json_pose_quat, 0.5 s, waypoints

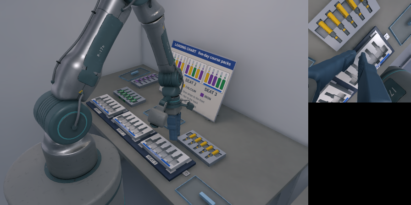R 425 -86 72, -13 -22 -97, -92 -33 20, 11. Base. Camera -200 -585 718, 61 60 -52, 70 -72 -1
{"arm": {"position": [0.425, -0.086, 0.072], "rotation": [0.129, 0.816, -0.564, 0.011], "gripper": 0.011}, "base": [0.000, 0.000, 0.000]}

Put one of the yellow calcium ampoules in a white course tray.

{"arm": {"position": [0.506, -0.101, 0.074], "rotation": [0.183, 0.943, -0.217, 0.170]}}
